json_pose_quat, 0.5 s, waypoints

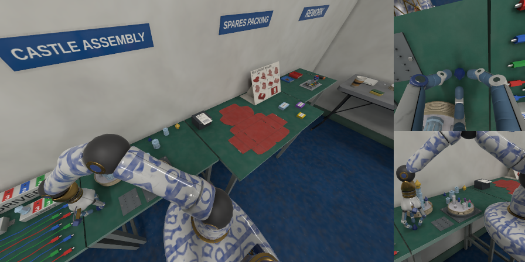R 414 410 35, 0 1 -100, 65 76 0, 35, tips 0 -26 147, 22 13 147, -22 13 147. Base. Camera 6 106 739, 56 -39 -73, -57 -82 0
{"arm": {"position": [0.414, 0.410, 0.035], "rotation": [0.002, -0.345, -0.939, -0.002], "gripper": 0.035, "thumb": [0.000, -0.026, 0.147], "index": [0.022, 0.013, 0.147], "middle": [-0.022, 0.013, 0.147]}, "base": [0.000, 0.000, 0.000]}

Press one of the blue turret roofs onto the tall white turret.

{"arm": {"position": [0.415, 0.410, 0.019], "rotation": [0.001, -0.345, -0.939, -0.004], "gripper": 0.034, "thumb": [0.000, -0.023, 0.147], "index": [0.020, 0.012, 0.147], "middle": [-0.020, 0.011, 0.147]}}
